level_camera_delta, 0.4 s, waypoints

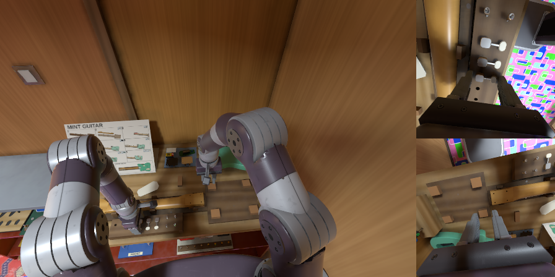R 3 641 412, 0 100 0, -99 0 -10, 30. L -294 791 292, 0 100 0, 10 0 -99, 57. Base. Camera 841, 0 70 72, 100 0 0

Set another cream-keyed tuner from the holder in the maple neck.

R500500500 L500506500500500500500
